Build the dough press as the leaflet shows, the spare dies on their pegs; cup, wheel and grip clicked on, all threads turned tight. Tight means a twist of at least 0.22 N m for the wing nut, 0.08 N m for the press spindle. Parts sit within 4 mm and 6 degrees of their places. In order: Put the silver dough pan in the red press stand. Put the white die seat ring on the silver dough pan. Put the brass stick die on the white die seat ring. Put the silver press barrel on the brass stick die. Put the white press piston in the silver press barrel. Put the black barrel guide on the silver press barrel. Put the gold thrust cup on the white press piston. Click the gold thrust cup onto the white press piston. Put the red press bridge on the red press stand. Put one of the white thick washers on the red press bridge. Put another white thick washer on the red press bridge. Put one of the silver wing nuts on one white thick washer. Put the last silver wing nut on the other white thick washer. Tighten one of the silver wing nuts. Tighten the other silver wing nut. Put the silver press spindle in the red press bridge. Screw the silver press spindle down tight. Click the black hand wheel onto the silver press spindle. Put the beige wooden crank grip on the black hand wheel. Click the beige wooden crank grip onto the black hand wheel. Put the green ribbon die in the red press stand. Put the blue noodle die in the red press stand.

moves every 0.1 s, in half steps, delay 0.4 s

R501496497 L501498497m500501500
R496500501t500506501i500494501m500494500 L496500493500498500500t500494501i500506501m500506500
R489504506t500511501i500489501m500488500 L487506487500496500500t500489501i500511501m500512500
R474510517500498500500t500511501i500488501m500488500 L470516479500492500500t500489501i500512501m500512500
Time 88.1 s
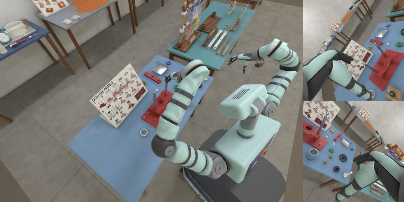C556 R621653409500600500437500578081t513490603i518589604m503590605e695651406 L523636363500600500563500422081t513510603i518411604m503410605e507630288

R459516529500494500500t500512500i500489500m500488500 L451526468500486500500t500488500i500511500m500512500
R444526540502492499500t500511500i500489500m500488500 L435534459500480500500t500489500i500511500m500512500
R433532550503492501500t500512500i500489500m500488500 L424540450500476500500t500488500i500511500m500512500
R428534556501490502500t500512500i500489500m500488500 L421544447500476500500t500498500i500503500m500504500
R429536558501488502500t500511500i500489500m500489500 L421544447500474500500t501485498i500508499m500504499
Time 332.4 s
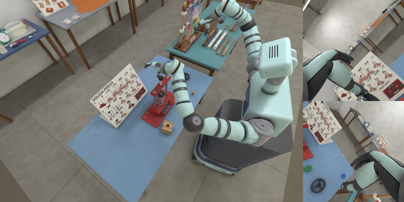C556 R577638476500600500406500535046t512510605i518568605m503569605e658634489 L496659413467592523575540447081t511505605i518411604m503411605e543648319

L485502463t496504498
L471502476500500500500t494503499
L463502491t493499500
L463502510t494495501
L474502528t498493502
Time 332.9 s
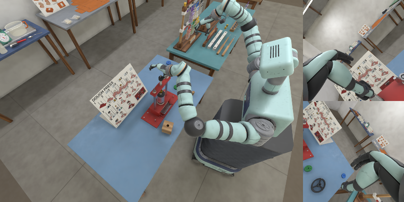C556 R578638476500600500406500535046t512510605i518568605m503569605e658634489 L502660408467591524575541447081t520512603i518411604m503411605e543648313

L496502537t502494502
L519500536t503495502
L536498524t506497501
L544498506t509501500
L539498485t508507499
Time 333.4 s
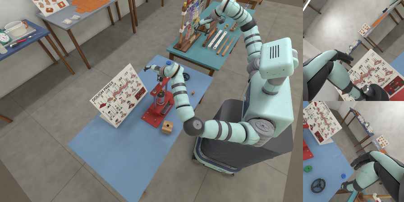C556 R577638475500600500406500534046t512510605i518568605m503569605e658634489 L494661409467592523575540447081t508511602i518411604m503411605e542649315

L526500466t504509498
L505502458t500508498
L485502463
L469502477
L461504492t492496501
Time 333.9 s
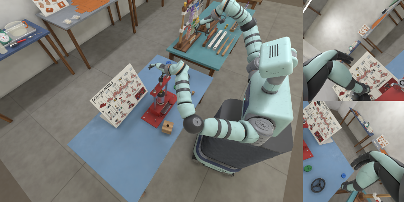C556 R578638476500600500406500535046t512510605i518568605m503569605e659634489 L502662412466591524574541447079t517502604i518411604m503411605e542649317

L466504512t490491502
L474506528t492488502
L490502527
Lt502496501
Lt504499501
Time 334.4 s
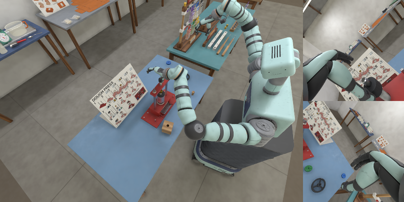C556 R578637475500600500406500534046t512510605i518568605m503569605e658634489 L498663405467591523575540447081t514515601i518411604m503411605e542650311

Lt505501501
Lt507503500
Lt508504500
Lt508504500
Lt508504500
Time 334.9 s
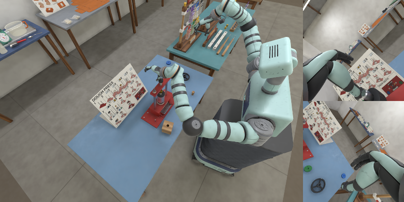C556 R577638476500600500406500535046t512510605i518568605m503569605e658634489 L495664410467591524574541447079t508502603i518411604m503411605e542651315

L504496501t508504500
Lt508504499
Lt508505499
hold
L506496500t506505499
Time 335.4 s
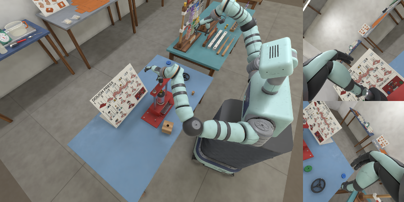C556 R577638476500600500406500535046t512510605i518568605m503569605e658634489 L495664409467591524574541447078t511501604i518411604m503411605e542651315

Lt505505499
hold
Lt504506499
hold
L506498504t503506499
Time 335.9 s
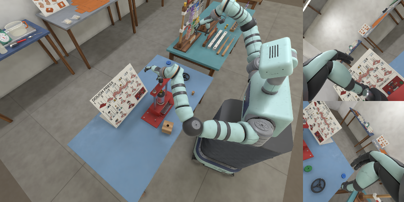C556 R577638476500600500406500535046t512510605i518568605m503569605e658634489 L494664409467591524574541447077t515500604i518411604m503411605e542651315

L510504518
L517508526t502506499
L529508518
L536504500
L532502481t500505498
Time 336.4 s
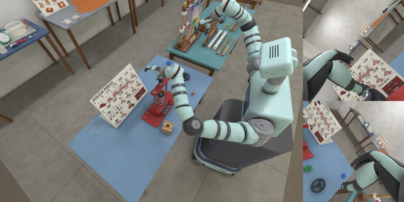C556 R577638476500600500406500535046t512510605i518568605m503569605e658634489 L495664410467591524575541447077t516500604i518411604m503411605e542651316

L520502466t497504499
L502502461t496504500e499500466
L484502465t494504500e500500475
L468502479t491500500e499504492
L458504495t489495501
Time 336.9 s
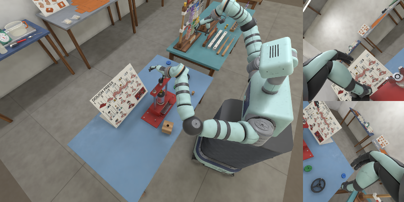C556 R577638476500600500406500535046t512510605i518568605m503569605e658634489 L502666411466591524575541447081t519505603i518411604m503411605e542652316

L460506513t489490502
L473506532t495488502
L500502538
L524498532t502496501
L538498519t506501500
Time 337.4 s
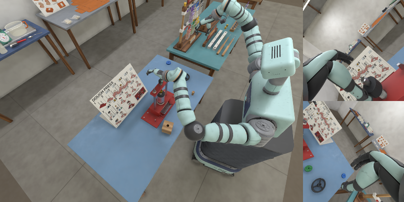C556 R578637475500600500406500534046t512510605i518568605m503569605e658634489 L496667406467591523575540447081t511513602i518411604m503411605e542652311

L543500502t509507500
L537504483t510511499
L523506467t506513498
L502506457t501511498
L483502462
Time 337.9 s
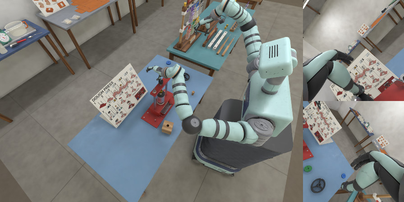C556 R577638476500600500406500535046t512510605i518568605m503569605e658634489 L498668414467591524574541447070t507493604i518411604m503411605e542652318

L468502475
L459504493
L460506513t491494502
L465508529t490489503
L483508544t493486503
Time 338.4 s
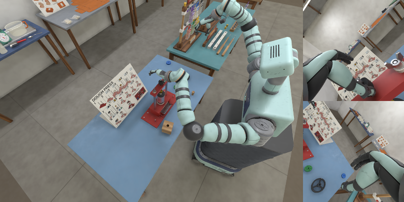C556 R578637476500600500406500534046t512510605i518568605m503569605e658634489 L501669407467591524575541448081t524510602i518411604m503411605e542653311

L513504544t499491502
L541498526t502497501
L550498504t505501500e500498500
L542500480t506507499e499496479
L526502464t503509498
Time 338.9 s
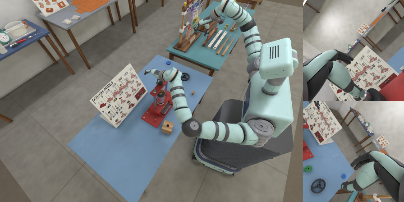C556 R576638475501600500406501534046t512510605i518568605m503569605e658634489 L494672412468592523575540447081t507505603i518411604m503411605e542655316

L500502458t500507499
L480500460
L468498473t493502500
L460498488t491498500
L465500501t486495502
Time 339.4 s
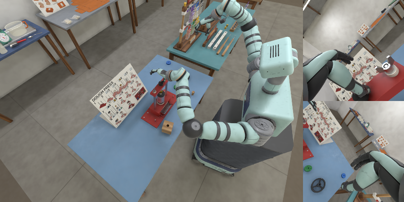C556 R578637476500600500406500535046t512510605i518568605m503569605e658634489 L503672410467591524574541447079t518503603i518411604m503411605e541654314

L472502512t481492503
L477502514t479488504
L483502512t478484505
Lt476484505
L485504494t475488503
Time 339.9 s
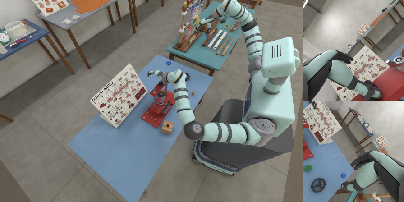C556 R579637476500600500406500534046t512510605i518568605m503569605e658634489 L498672408468592524575540448081t531518598i518411604m503411605e541655312

Lt476491502
Lt476497499
Lt474503496
Lt479508495
Lt487511495
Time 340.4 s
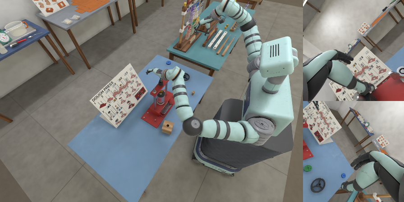C556 R577638477500600499406500535046t512510605i518568605m503569605e658634489 L497671412468592523576540448078t524501604i518411604m503411605e541654316

Lt497508497
Lt503504500
Lt508503502
Lt511503503
Lt513504502
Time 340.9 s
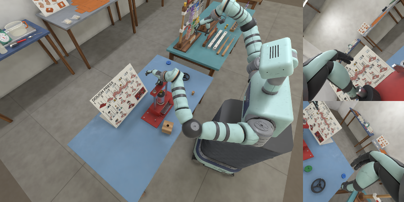C556 R577638475500600500406500534046t512510605i518568605m503569605e658634489 L496672410467592523575540448077t495500601i518411604m503411605e541655315

Lt515504502
Lt516504502
Lt516505502
Lt516505501
Lt516506500
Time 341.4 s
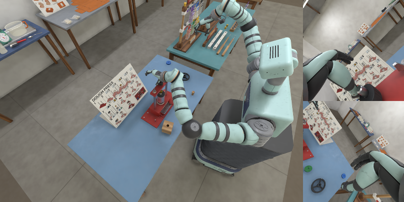C556 R577638475500600500406500534046t512510605i518568605m503569605e658634489 L495672409467591523574541447078t498501601i518411604m503411605e541655314

L510498511t516507500
L513498532t514509499
L513492540t512510499
L508466525t505507499
L496450493t496505500
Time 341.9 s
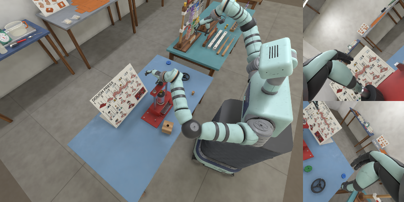C556 R577638475500600500406500535046t512510605i518568605m503569605e658634489 L495672410467591524574540447074t508497604i518411604m503411605e541655314

L482458453t494504500
L479470437t494503500
L487484460t494501500
L498494488t498501500
hold
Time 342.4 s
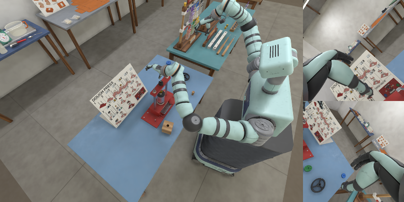C556 R578638476500600500406500535046t512510605i518568605m503569605e658634489 L496665414467591523575541447081t518508603i518411604m503411605e542652320

hold
hold
hold
hold
hold
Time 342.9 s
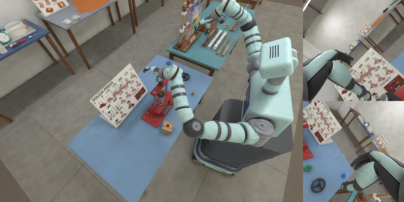C556 R577638476500600500406500535046t512510605i518568605m503569605e658634489 L493663407467591524575541447081t512511603i518411604m503411605e542651314

hold
hold
L501498497
hold
hold
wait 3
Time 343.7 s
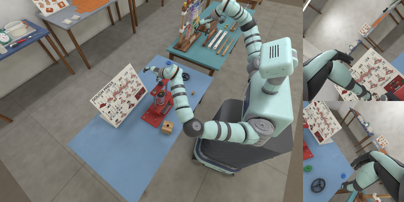C556 R577638476500600500406500535046t512510605i518568605m503569605e658634489 L493663407467591524575541447081t513511603i518411604m503411605e542651314

hold
L501518496
L499538496
L499536496
L502526499e499510498
L509512508
L518500515
L517498526
L517500532
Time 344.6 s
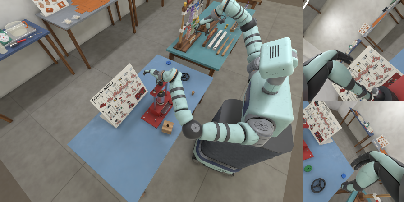C556 R577638476500600500406500535046t512510605i518568605m503569605e658634489 L492669407467591524575541447081t513511603i518411604m503411605e541655313

L532500525t506504499
L542498507t507506499
L541498484t506509498
L530498464t503510497
L506498456t500507497
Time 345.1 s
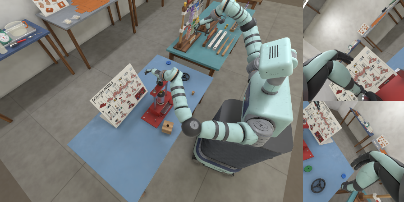C556 R577638475500600500406500534046t512510605i518568605m503569605e658634489 L495672412467591524574541447081t508506604i518411604m503411605e542655317

L485498461t498504498
L477498482t497500500
L475498500t497497501
L482498508t498494502
L487498511t499490504
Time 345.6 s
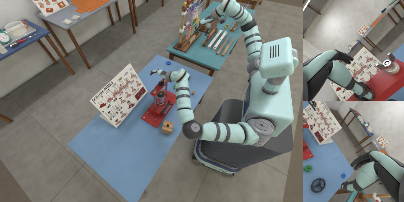C556 R578637476500600500406500534046t512510605i518568605m503569605e658634489 L502672408466591524574541448081t517514602i518411604m503411605e541655312

Lt500487505
Lt501485506
Lt500482506
Lt501479507
Lt502477508
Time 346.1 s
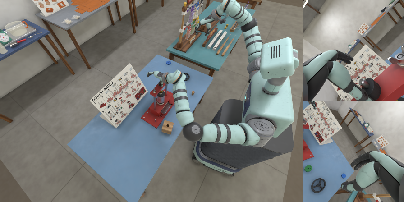C556 R578637475500600500406500534046t512510605i518568605m503569605e658634489 L498672407467591523575540447081t513521599i518411604m503411605e541656312

R501500502 L499498503t504477507
R501506502500496500500 L513496489t507481505
R503514501500490500500 L526492476t509488503
R503530503501484502500 L523482482t509495501
R501546504501476502500 L514472491t508502500
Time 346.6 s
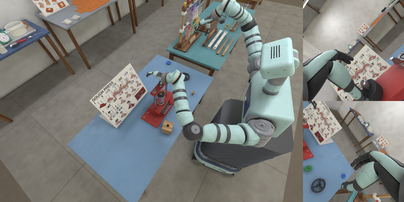C556 R577637475500600500406500534046t512510605i518568605m503569605e658634489 L497672407467591523574541447081t507514601i518411604m503411605e541656312

R497560505500470500500 L506464500t506505499
R494568508500464500500 L503460501t506507499
R492570509498462501500 L503470497t500510498e503478503
R492570507500464500500 L502480487t496510498e503486495
R493570504500464500500 L502474470t495508498
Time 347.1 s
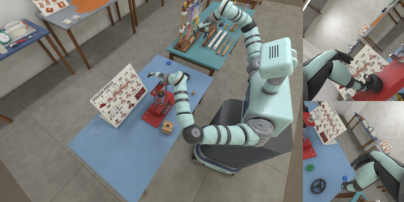C556 R576645476500600500403500522046t512510605i518568605m503569605e662638490 L499670403467591524574541447073t512496606i518411604m503411605e541654308

R493570504500464500500 L505464452
R493568504500462500500 L510452435
R496568506500462500500 L509446421
R496570506500464500500 L508446413
R493570504500464500500 L509448408
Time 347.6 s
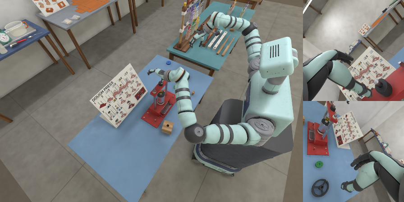C556 R574666479500600500401500488046t512510605i518568605m503569605e666645492 L500662401467591524575541447081t515509604i518411604m503411605e542649306

R493570504503462501500 L510450406
R494570506503462501500 L510452406
R494570506500464500500 L510452406
R496570506500464500500 L510452406
R496570506502464499500 L510452404
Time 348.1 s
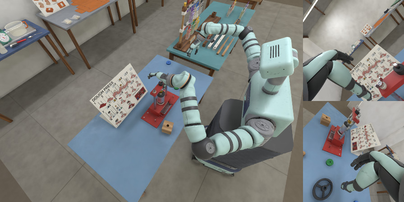C556 R572686481500600499411500454046t512510605i518568605m503569605e664653494 L502649380466591524574541447081t513510603i518411604m503411605e548644287

R494570506502464499500 L508454406
R493570504500462500500 L508460419
R495572504501464502500 L507466434
R496572506503464501500 L505476454
R496568506502464499500 L504484473
